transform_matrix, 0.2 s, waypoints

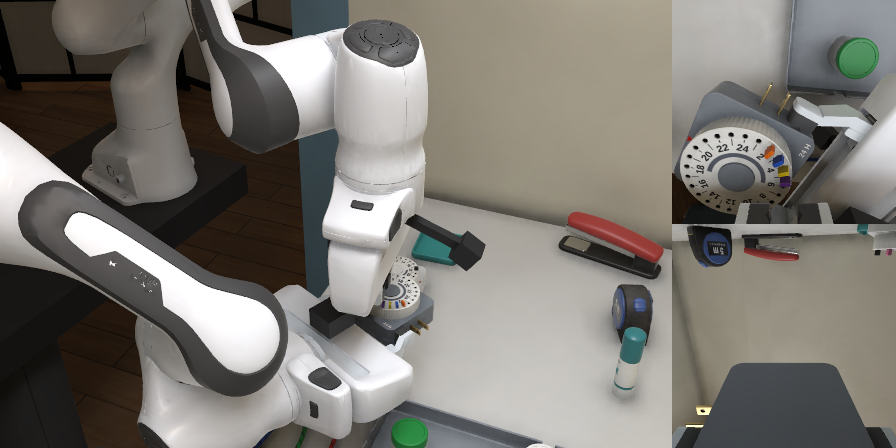R 714 36 132, 28 96 0, -96 28 0, 75. L 722 32 189, -1 1 -100, 22 -97 -1, 14. Camera 1074 -588 757, -45 69 -56, 85 53 -2
right matrix: -0.001 -0.960 0.279 0.714 -0.004 0.279 0.960 0.036 -1.000 0.000 -0.004 0.132; gripper: 0.075
left matrix: 0.975 0.223 -0.008 0.722 0.223 -0.975 0.007 0.032 -0.006 -0.009 -1.000 0.189; gripper: 0.014

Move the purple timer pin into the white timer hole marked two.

right matrix: -0.001 -0.960 0.279 0.714 -0.003 0.279 0.960 0.036 -1.000 0.000 -0.003 0.132; gripper: 0.064
left matrix: 0.974 0.225 -0.002 0.723 0.225 -0.974 0.004 0.031 -0.001 -0.004 -1.000 0.184
